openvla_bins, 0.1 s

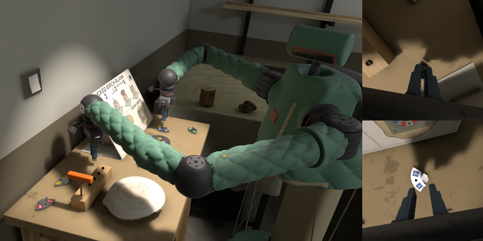R -83 -18 1496, -10 89 45, 21 -42 88, 26. L -348 131 1182, -11 89 45, -50 -44 74, 8. Camera 739, 10 -89 -45

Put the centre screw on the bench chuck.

128 128 128 128 128 128 60 140 121 122 127 134 132 0
